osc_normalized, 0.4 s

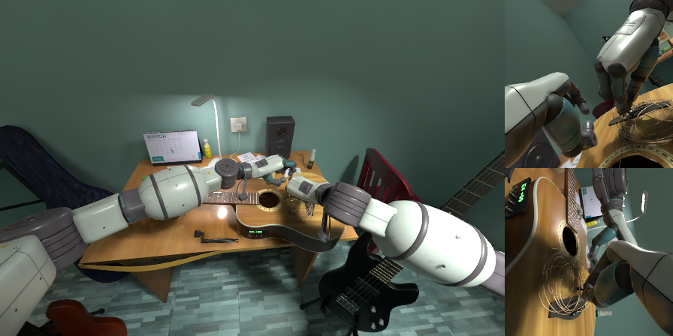R 666 -237 128, 55 -35 -76, 67 73 14, 0, tips 21 48 153, 25 66 155, 9 54 83. L 740 -201 140, 18 -68 -71, -19 68 -71, 5, tips 24 -40 133, 27 -76 135, 8 -54 93. Base. Head -6 40. Camera 226 -9 635, 76 -8 -64, -10 -99 0

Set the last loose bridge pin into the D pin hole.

[-0.018, 0.018, 0.062, 0.000, 0.000, 0.000, 0.99, 0.000, 0.000, 0.000, 0.000, 0.000, 0.000, 0.000, 0.000, 0.000, 0.000, 0.000, 0.000, 0.000, 0.000, 0.000, 0.93, 0.000, 0.000, 0.000, 0.000, 0.000, 0.000, 0.000, 0.000, 0.000, 0.000, 0.000, 0.000, 0.000, 0.000]
